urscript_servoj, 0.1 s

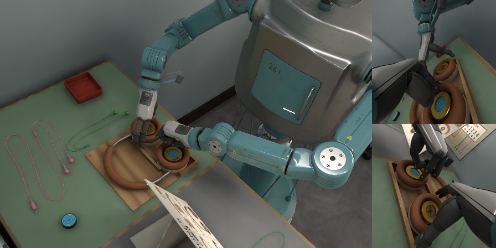R joints 16 42 -12 118 45 -73 1, 458 -263 45, 0 0 -100, 88 47 0, 96, tips 15 -19 119, 21 113 120, 4 113 121. L joints 76 8 -96 81 65 -22 6, 466 -169 61, 9 -33 -94, -24 91 -34, 0, tips 21 -44 81, 17 -48 124, 6 -44 75. Torso joints 293. Base. Camera 1005 282 969, -53 -38 -75, -67 73 10
servoj([0.2753, 0.7278, -0.2140, 2.0614, 0.7918, -1.2795, 0.0145]) # right
rq_move(0) # right
set_thumb([0.015, -0.019, 0.119]) # right
set_index([0.021, 0.113, 0.120]) # right
set_middle([0.004, 0.113, 0.121]) # right
servoj([1.3346, 0.1318, -1.6746, 1.4223, 1.1294, -0.3834, 0.1014]) # left
rq_move(255) # left
set_thumb([0.021, -0.044, 0.081]) # left
set_index([0.017, -0.048, 0.124]) # left
set_middle([0.006, -0.044, 0.075]) # left
set_torso([0.293])
set_base([0.000, 0.000, 0.0000])

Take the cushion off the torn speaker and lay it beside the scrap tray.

servoj([0.2686, 0.7233, -0.2181, 2.0479, 0.7854, -1.2634, 0.0058]) # right
set_thumb([0.015, -0.020, 0.119]) # right
servoj([1.3239, 0.1246, -1.6854, 1.4001, 1.1411, -0.3687, 0.0811]) # left
set_index([0.017, -0.048, 0.125]) # left
set_base([0.000, 0.000, 0.0001])
